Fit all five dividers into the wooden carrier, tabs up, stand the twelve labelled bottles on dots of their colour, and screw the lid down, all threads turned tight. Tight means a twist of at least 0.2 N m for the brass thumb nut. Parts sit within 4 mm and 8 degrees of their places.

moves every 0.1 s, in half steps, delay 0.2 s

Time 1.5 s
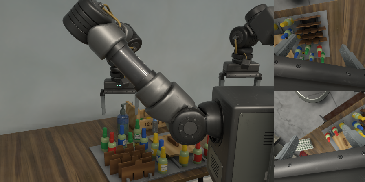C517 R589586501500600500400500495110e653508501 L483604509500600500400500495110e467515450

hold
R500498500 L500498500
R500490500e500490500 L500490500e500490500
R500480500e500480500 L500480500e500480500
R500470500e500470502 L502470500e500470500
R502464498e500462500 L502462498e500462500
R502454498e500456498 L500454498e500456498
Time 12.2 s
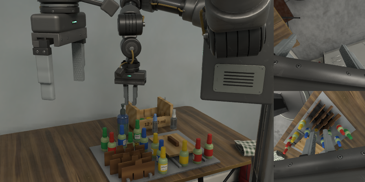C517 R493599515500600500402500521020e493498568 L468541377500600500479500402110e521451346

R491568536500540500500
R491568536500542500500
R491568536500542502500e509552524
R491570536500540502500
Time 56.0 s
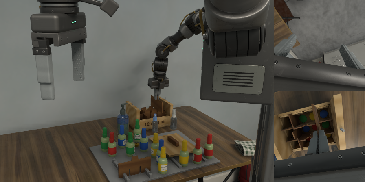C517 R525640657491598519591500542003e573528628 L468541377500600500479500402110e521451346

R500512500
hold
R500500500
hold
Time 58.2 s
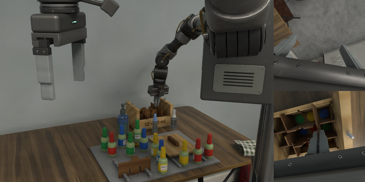C517 R525651657491598519591500542003e567534626 L468541377500600500479500402110e521451346

R500510500
R502510500
R502512500
R502510500
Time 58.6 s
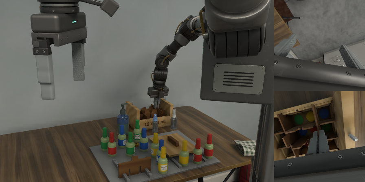C517 R525653657491598519591500542003e565536626 L468541377500600500479500402110e521451346

R500510500
R500512500
R502512500
R502508500
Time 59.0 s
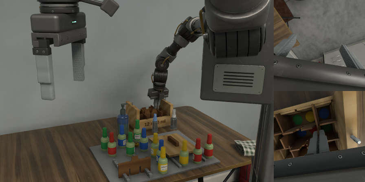C517 R525655657491598519591500542003e564538625 L468541377500600500479500402110e521451346

R502506500
R500500500
hold
hold
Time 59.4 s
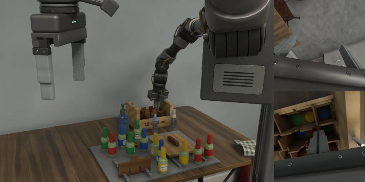C517 R525657657491598519591500542003e563539625 L468541377500600500479500402110e521451346

hold
hold
hold
R502500500500500500517
hold
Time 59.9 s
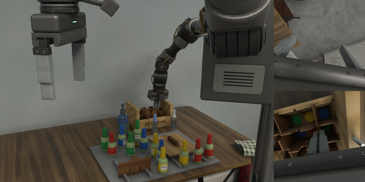C517 R525657657491598519591500542003e563539625 L468541377500600500479500402110e521451346

hold
hold
R500496500
R500478500
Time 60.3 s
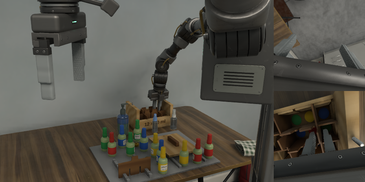C517 R525657657491598519591500542020e564539625 L468541377500600500479500402110e521451346

R498458498
R495438486500496500500
R493432468500490500500
R488444438500480500500
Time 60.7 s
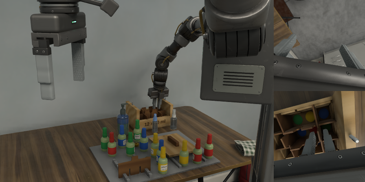C517 R525653657491598519591500542020e566536626 L468541377500600500479500402110e521451346

R480462409500472500500
R476480393500466500500
R476492389500464500500
R476498389500464500500e480500499
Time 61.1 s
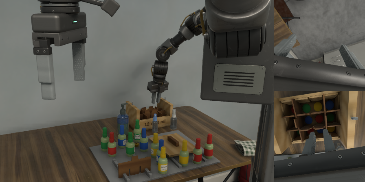C517 R523641645489598518585500553020e573529628 L469541377500600500479500402110e521451346

R476500389498466500500
R476500389498466500500
R478500389498466500500
R476500387500464500500
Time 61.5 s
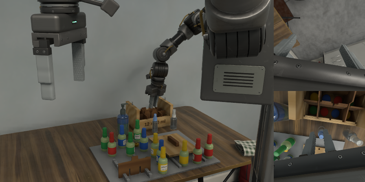C517 R518640622485598515569500573020e571529628 L469541377500600500479500402110e521452346

R476500387500464498500
R476500387500464500500e427516481
R476500389498464500500e423514477
R478500389498464500500e417516469
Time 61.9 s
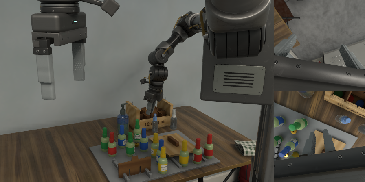C517 R513640599482598511548499588020e560532626 L469541377500600500479500402110e521452346

R478500389500466500500
R478500387500466500500
R478500389500466500500
R476500387498464500500
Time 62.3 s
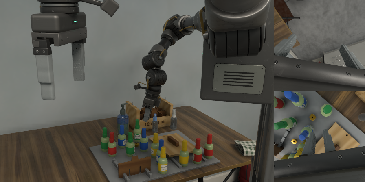C517 R508640576480598506524500597020e543535620 L468541377500600500479500402110e521451346

R478500389498466500500e405518432
R478500389500466500500
R478500389500464500500
R478502387500464498500
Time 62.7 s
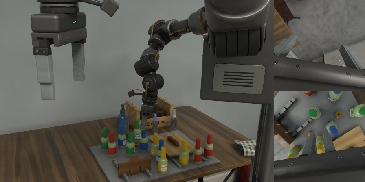C517 R503640553479598500500500600020e524540608 L468541377500600500479500402110e521451346

R478506389500466498500
R480516393500466500500
R482526405500470500500e455528418
R487534432498478500500e476528441
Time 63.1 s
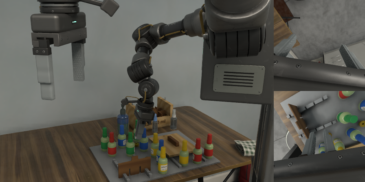C517 R499641529480598495474500597020e507544589 L468541377500600500479500402110e521451346

R493536464498488500500
R498526488
hold
hold
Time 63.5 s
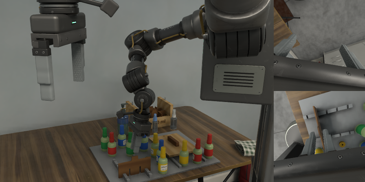C517 R496647515481598492459500591020e501550576 L468541377500600500479500402110e521452346

hold
hold
R500520500
R500540502
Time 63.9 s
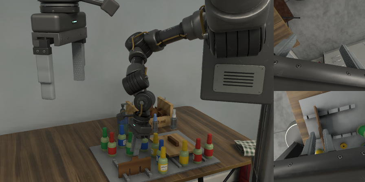C517 R496649514481598491459500591020e501551576 L469541377500600500479500402110e521451346

R500546504
R500538502
R502522500
hold
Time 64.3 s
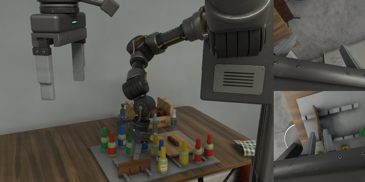C517 R496655515481598491459500591020e503556576 L468541377500600500479500402110e521451346

R500500500
hold
hold
R500500500500500500480
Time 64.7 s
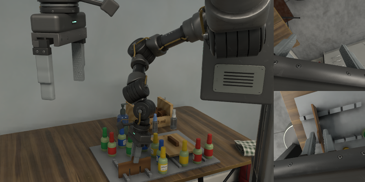C517 R496658514481598491459500591020e504558576 L468541377500600500479500402110e521451346

hold
R500500500
hold
hold
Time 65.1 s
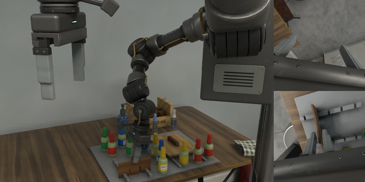C517 R496658514481598491459500591009e504558576 L468541377500600500479500402110e521451346

hold
R500490500
R500470500
R500442500
R500416500
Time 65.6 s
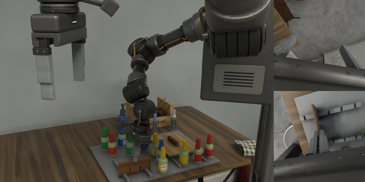C517 R496657515481598491459500591003e504557576 L468541377500600500479500402110e521451346

R502402504e470424497
R502398510502502500500
R503410534502512500500
R509432570500524500500
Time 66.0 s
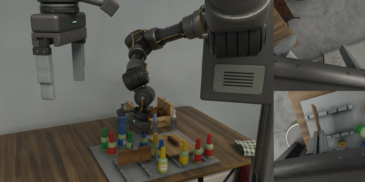C517 R496641515481598491459500591003e500547577 L468541377500600500479500402110e521452346

R514456600500532500500
R517476617500536500500
R515488622500538500500e578472599
R515494620500538500500
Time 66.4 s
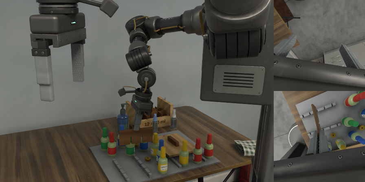C517 R498627527480598494472500596003e502533587 L468541377500600500479500402110e521452346

R515494620500540500500
R517496619502540500500
R517496619502538500500
R517496619500538500500e606480560
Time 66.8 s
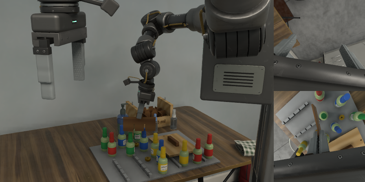C517 R501625552479598500500500600003e521529608 L468541377500600500479500402110e521452346

R517494619500540500500e604478554
R517494619500540500500e600480542
R517496619502538500500
R515494620502538500500
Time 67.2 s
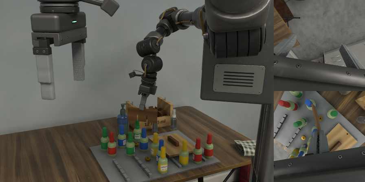C517 R504624577480598506528500596003e543525621 L469541377500600500479500402110e521451346

R515494620502538500500
R517496619500540500500
R517496619500540500500
R517496619502540500500
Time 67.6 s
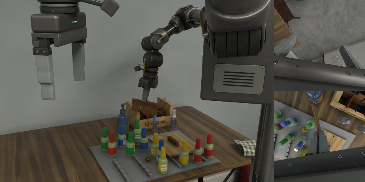C517 R507623602482598511553500585003e561523627 L469541377500600500479500402110e521451346

R517494617502538500500
R517496617502538500500e522494503
R516498615502538502500e512492502
R514504612502536502500
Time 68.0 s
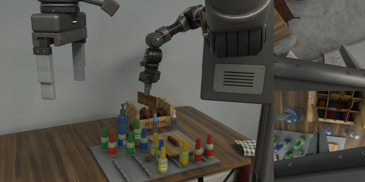C517 R511622627486598516575500566003e571522628 L469541377500600500479500402110e521451346

R514512592500530500500
R508522558500520500500
R503520528
R502510510502502500500
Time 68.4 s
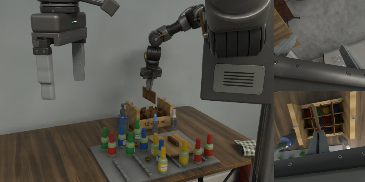C517 R514623649490598518589501546003e572522628 L469541377500600500479500402110e521451346

hold
hold
R500500498
R500504498
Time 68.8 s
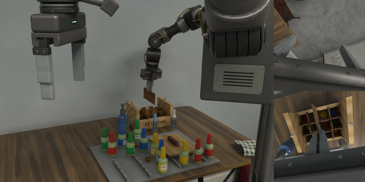C517 R514626653491598519591500542003e570523628 L468541377500600500479500402110e521451346

R498526498
R500548498498500498500
R500560500
R500560500500500500500
